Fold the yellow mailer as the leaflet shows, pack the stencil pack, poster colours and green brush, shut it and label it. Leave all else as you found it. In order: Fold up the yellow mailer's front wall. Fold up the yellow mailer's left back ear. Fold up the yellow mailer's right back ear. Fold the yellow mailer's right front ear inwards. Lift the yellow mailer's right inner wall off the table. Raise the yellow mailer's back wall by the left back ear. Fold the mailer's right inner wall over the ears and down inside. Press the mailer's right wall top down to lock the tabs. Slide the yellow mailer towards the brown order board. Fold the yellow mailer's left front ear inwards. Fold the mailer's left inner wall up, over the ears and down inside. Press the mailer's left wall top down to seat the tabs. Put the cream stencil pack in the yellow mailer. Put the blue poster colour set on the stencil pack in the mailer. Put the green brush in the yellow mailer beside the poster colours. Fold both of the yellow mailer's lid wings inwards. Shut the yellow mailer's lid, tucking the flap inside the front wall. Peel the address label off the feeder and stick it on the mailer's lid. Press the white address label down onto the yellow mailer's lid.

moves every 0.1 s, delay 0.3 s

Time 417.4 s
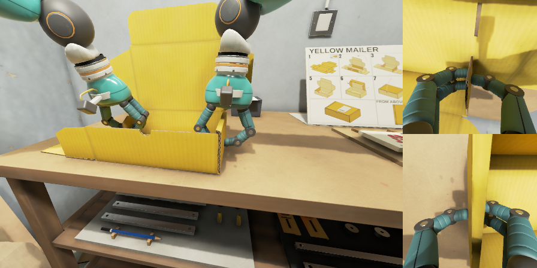C520 R511536328494600501402494518005t500491627i512513630m488512629e566438290 L454533347519592533403513518000t500509629i512493630m488494630e386448291 E510520

R496502502t500515489i500489494m500490495
R496504502t500507496i500495498m500496498
R496503502t500499500i500501500m500501500
Rt500498500i500502500m500502500
Rt500497500i500504500m500504500
Rt500497500i500504500m500504500
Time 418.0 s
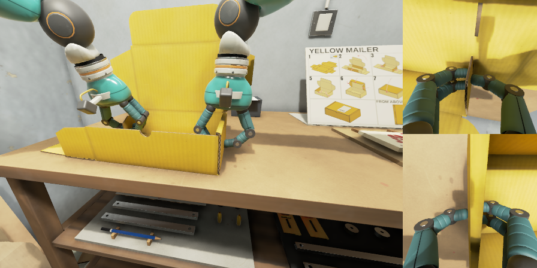C520 R511536328494600501402494518006t500489628i512513630m488512629e565439291 L454533347519592533402513518000t500509629i512493630m488494630e386448291 E510520

Rt500490501i500507500m500507500
R499498501t500489502i500505501m500506501 Lt500484490i500518484
R500482500t500492501
R500464501t500498501e506479491
R497457501500500501500t500501500e505477490
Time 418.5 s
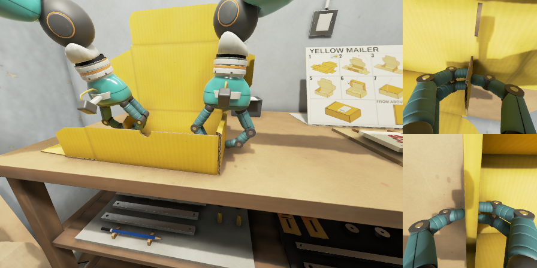C520 R510536328493600501402493517023t500479629i512520630m488519630e565439291 L454533347519592533403513518000t500509629i512493630m488494630e386448291 E510520

R492461501500500503500e503482492
R484478503501500506500
R477496505502500508500
R483508504501500506500
R494514501
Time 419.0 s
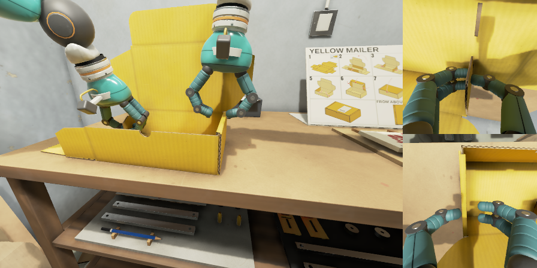C520 R506518329488599502402488517026t500477630i512521631m488521630e567430287 L454533347519592533403513518000t500509629i512494630m488494630e386448291 E510520

R500516500
R501518500
R500518500
Rt500497504
Rt500497505
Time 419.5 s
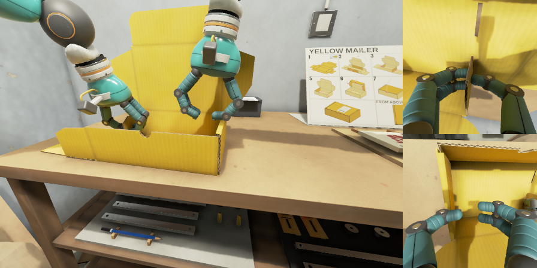C520 R501521330484599504403483517024t500480626i512521631m488521630e566434289 L454533347518592534402513518000t500509629i512494630m488494630e386448292 E510520

Rt500497506
Rt500496507
Rt500496507
Rt500495507
Rt500495507
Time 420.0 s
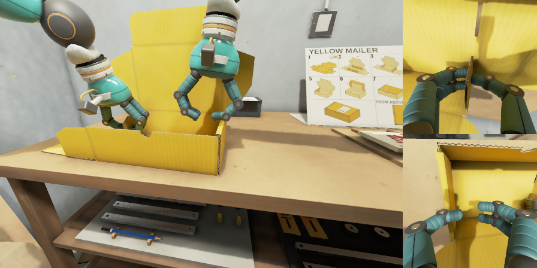C520 R501521330485599504403485517024t500479626i512521631m488521630e565434289 L454533347519592534403513518000t500509629i512494630m488494630e386448292 E510520

R501514500t500495507
R502503500e505499499
R505492499499500501500t500494507
R515491498499500497500
R524496497499500494500t500498500
R520511497499500495500t500502496
